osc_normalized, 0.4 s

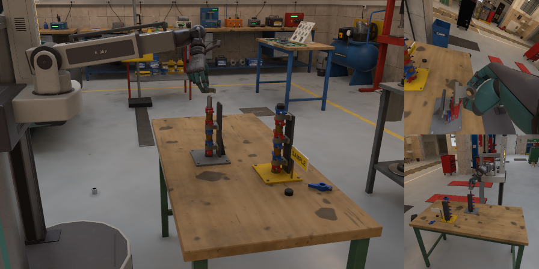R 644 -141 304, 23 -12 -97, -49 -87 -1, 27, tips 15 26 122, 24 68 123, 6 68 123, -8 29 64, -17 31 57. Base. Camera 320 -1563 637, 20 92 -34, 98 -21 0

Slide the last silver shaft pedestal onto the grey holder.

[0.071, -0.045, -0.118, 0.000, 0.000, 0.000, 0.75, 0.000, 0.000, 0.000, 0.000, 0.000, 0.000, 0.000, 0.000, 0.000, 0.000, 0.000, 0.000, 0.000, 0.000, 0.000, 0.000, 0.000, 0.000]
